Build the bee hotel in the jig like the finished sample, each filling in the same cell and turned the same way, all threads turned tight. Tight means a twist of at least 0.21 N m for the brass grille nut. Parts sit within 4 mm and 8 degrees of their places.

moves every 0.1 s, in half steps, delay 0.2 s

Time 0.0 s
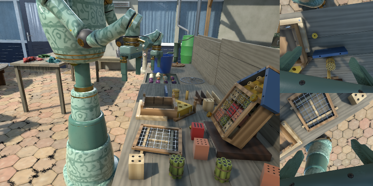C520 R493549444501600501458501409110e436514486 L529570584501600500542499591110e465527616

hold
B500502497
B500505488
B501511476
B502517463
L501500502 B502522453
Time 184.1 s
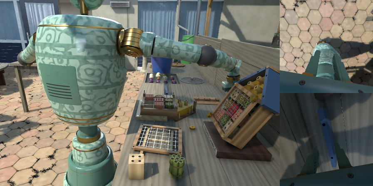C520 R637607502521598499402521507036e570531461 L384589579500600500598500522029e323549543

R500534500
R500516500
hold
R499500498
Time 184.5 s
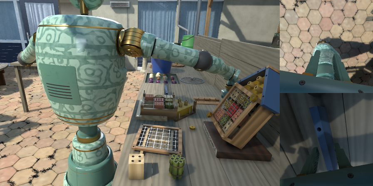C520 R637615502521598499402521507036e569536465 L384589579500600500598500522029e323549543

hold
R500500500500500500464
hold
hold
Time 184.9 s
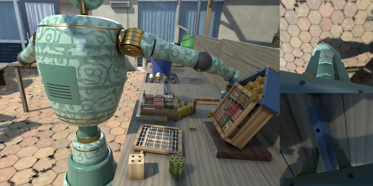C520 R637615502521598499403521507036e569536464 L384589579500600500598500522029e323549543

hold
R500496500
R499480498
R499460498
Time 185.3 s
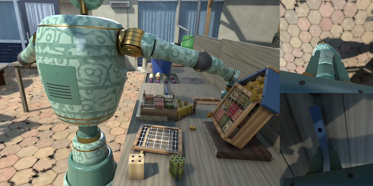C520 R637615502521598499402521507013e569536465 L384589579500600500598500522029e323549543

R499434498
R498414501
R497400499501498502500
R494396502499494503500
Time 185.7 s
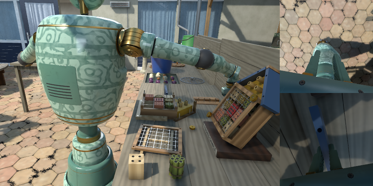C520 R637605502521598499403521507013e571529459 L384589579500600500598500522029e323549543

R482420502499482503500
R468450502499470503500
R461476502501464504500
R459492503501462504500
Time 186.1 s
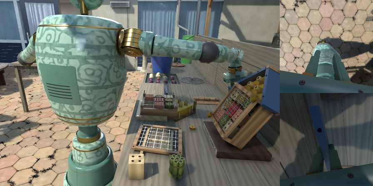C520 R633586503520598501402520495013e571522451 L384589579500600500598500522029e323549544

R460500505499462506500
R459502503499462506500
R459500503498462504500
R458498501499462503500
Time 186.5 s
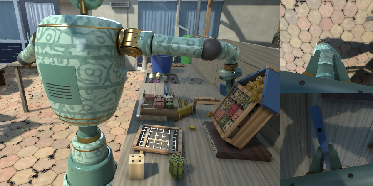C520 R626585503517598505406517471013e570519444 L384589579500600500598500522029e323549543

R460498500498462504500
R461500502498462504500
R459500503499462506500
R461500502498462504500
